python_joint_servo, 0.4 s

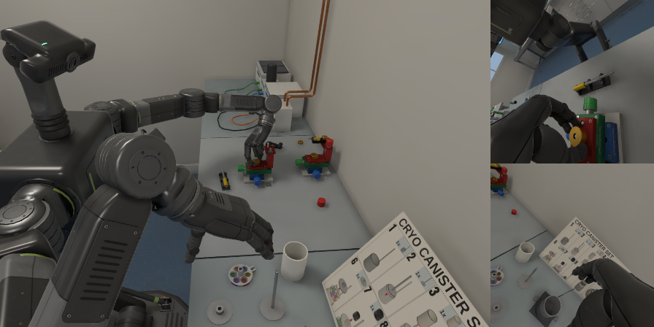R joints 92 67 -40 117 -90 105 -145, 383 -307 357, 0 0 -100, 98 20 0, 96, tips 15 -12 123, 21 106 124, 4 106 125, -13 107 122, -28 104 102. L joints 83 43 -81 46 118 -107 -141, 512 349 82, 16 -20 -97, 80 60 0, 25, tips 19 -28 124, 24 -68 126, 6 -68 125, -10 -41 58, -22 -41 53. Torso joints 296. Base. Camera 382 -626 746, 7 82 -57, 100 -8 2
right.servo_j([1.603, 1.174, -0.702, 2.034, -1.576, 1.826, -2.537])
right.gripper.move(0.096)
right.move_thumb(0.015, -0.012, 0.123)
right.move_index(0.021, 0.106, 0.124)
right.move_middle(0.004, 0.106, 0.125)
right.move_ring(-0.013, 0.107, 0.122)
right.move_little(-0.028, 0.104, 0.102)
left.servo_j([1.456, 0.758, -1.420, 0.810, 2.061, -1.871, -2.455])
left.gripper.move(0.025)
left.move_thumb(0.019, -0.028, 0.124)
left.move_index(0.024, -0.068, 0.126)
left.move_middle(0.006, -0.068, 0.125)
left.move_ring(-0.010, -0.041, 0.058)
left.move_little(-0.022, -0.041, 0.053)
torso.move(0.296)
base.move(0.000, 0.000, 0.000)

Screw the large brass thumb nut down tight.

right.servo_j([1.604, 1.174, -0.700, 2.033, -1.574, 1.827, -2.538])
left.servo_j([1.413, 1.006, -1.405, 1.180, 2.152, -1.444, -1.878])
left.gripper.move(0.026)
left.move_thumb(0.016, -0.027, 0.124)
left.move_index(0.023, -0.067, 0.126)
left.move_middle(0.007, -0.068, 0.125)
left.move_ring(-0.010, -0.041, 0.062)
left.move_little(-0.021, -0.040, 0.056)
